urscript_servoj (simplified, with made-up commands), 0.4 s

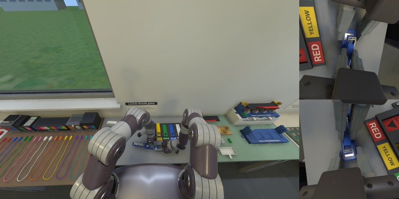R joints 11 57 49 88 -77 -48 -20, 329 -76 19, 13 72 -69, 98 -17 1, 33. L joints -30 45 49 66 23 34 -91, 341 -31 44, -27 -9 -96, -95 20 25, 13. Torso joints 790. Base. Camera 23 -3 889, 71 -2 -70, -3 -100 0
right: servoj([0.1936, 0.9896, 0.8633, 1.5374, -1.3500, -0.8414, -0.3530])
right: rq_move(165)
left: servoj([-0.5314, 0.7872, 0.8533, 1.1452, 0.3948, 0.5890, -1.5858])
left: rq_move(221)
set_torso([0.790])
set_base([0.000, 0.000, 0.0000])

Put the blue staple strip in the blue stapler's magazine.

right: servoj([0.1936, 0.9919, 0.8651, 1.5337, -1.3461, -0.8412, -0.3597])
right: rq_move(193)
left: servoj([-0.5703, 0.6556, 0.9834, 1.2239, 0.4873, 0.3453, -1.6436])
left: rq_move(226)
set_base([0.000, 0.000, -0.0001])
